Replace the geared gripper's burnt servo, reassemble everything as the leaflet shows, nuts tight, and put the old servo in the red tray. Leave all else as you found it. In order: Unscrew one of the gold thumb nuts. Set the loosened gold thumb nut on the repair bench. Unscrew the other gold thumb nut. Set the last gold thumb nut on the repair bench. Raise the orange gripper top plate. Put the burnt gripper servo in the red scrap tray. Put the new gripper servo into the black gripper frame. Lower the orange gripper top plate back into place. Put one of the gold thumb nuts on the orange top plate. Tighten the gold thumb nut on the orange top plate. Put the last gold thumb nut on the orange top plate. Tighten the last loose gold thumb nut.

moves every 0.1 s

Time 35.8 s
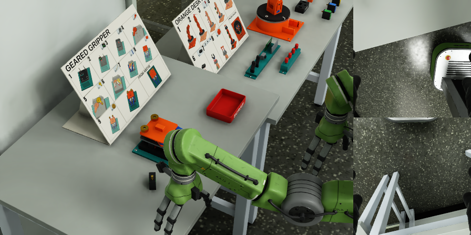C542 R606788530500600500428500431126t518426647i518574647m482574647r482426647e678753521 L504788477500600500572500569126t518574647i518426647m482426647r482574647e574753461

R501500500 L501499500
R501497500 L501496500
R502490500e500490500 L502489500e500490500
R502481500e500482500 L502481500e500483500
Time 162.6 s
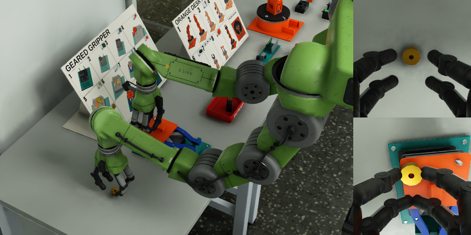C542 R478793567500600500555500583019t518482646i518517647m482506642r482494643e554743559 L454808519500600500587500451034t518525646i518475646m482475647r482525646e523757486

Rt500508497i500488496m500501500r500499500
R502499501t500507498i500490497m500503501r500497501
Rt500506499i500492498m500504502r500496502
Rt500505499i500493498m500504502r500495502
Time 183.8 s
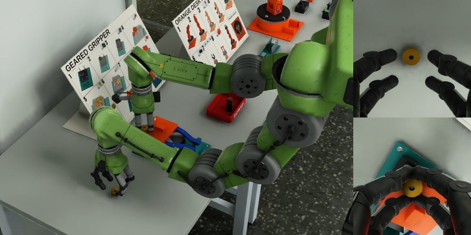C542 R474797570500600500489500599000t519493647i518507648m482507647r482492648e551739560 L454807519500600500587500451034t518525646i518475646m482475647r482525646e523757486

Rt500519489i500471482m500472482r500529482
Rt500532477i500455463m500456464r500545463
Rt500529481i500458468m500460470r500541469
hold
Rm500462471
hold
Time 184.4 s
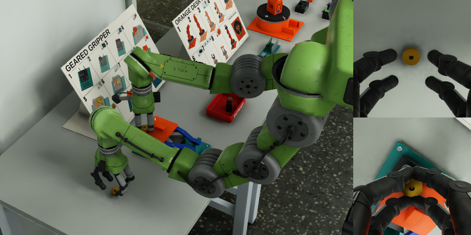C542 R474797570500600500490500599000t519497645i518506646m482503645r482494646e551739560 L454807519500600500587500451034t518525646i518475646m482475647r482525646e523757486

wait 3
R501498500
hold
hold
R501498500500524500500i500458467m500461470r500542468
R501498500500548500500t499528481i500457466m500460469r500542467
R501498500500556501500t499528479i500457464m500458465r500544463
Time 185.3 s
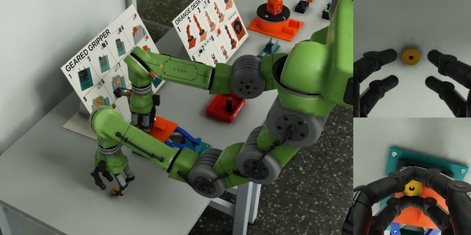C542 R474797570500600500534500594000t519498644i518504646m482502644r482496646e550739560 L454807519500600500587500451034t518525646i518475646m482475647r482525646e523757486

R501498500500557501500t499532475i500453457m500456460r500546457
R501498500500557500500t500534472i500450450m500454454r500549451
R501499500500557500500
R501499500500558500500
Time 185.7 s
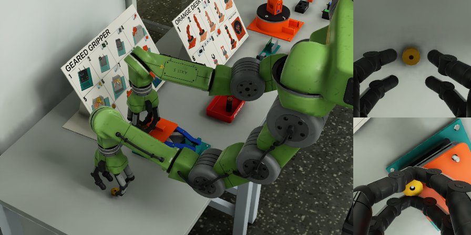C542 R474797570500600500593500536000t519499644i518506647m482501644r482496646e551741560 L454807519500600500587500451034t518525646i518475646m482475647r482525646e523757486

R501499500500558500500i500449449
R501499501500557500500t499533473m500454455
R501499500500557500500
R501499500500557500500
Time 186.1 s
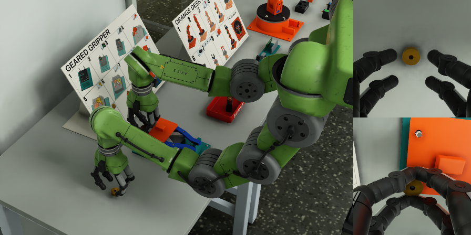C542 R474797570500600500588500453000t519499644i518506647m482502644r482495646e550743560 L454807519500600500587500451034t518525646i518475646m482475647r482525646e523757486

R502499500500557500500i500448448r500550450
R502499500500557500500
R501499500500557500500
R501499500500557500500t499530476
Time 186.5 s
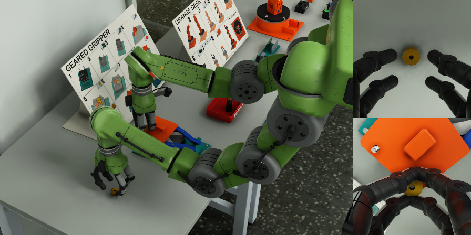C542 R474797570500600500522500402000t520502642i518505647m482502644r482494647e550744560 L454807519500600500587500451034t518525646i518475646m482475647r482525646e523757486

R501499500500558500500r500551449
R501499500500557500500
R501499500500557500500
R501499500500557500500
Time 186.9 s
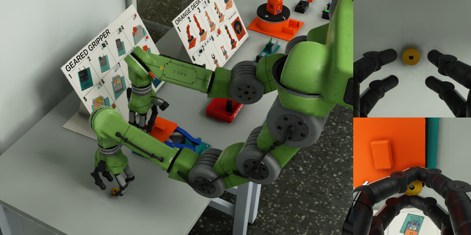C542 R474797570500600500441500419000t520502642i518506648m482502644r482494647e550744560 L454807519500600500587500451034t518525646i518475646m482475647r482525646e523757486

R502499500500557500500
R502500501500558500500i500448447
R502500500500558500500
R502499500500557501500
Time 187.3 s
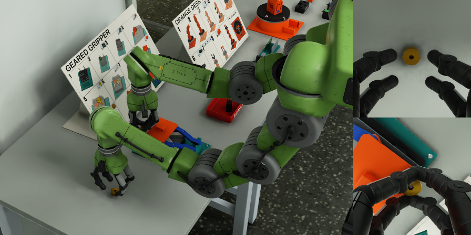C542 R474797570500600500400500493000t520502642i518507648m482502644r482494647e550745560 L454808519500600500587500451034t518525646i518475646m482475647r482525646e523757486

R502499500500553501500t498529477i500448448m500455456r500551449
R502499500500533500500t499520486i500457463m500464471r500542465
R502499500500512500500t499501499i500482488m500489493r500517489
R502500500500502500500t499486504i500504497m500511502r500493499
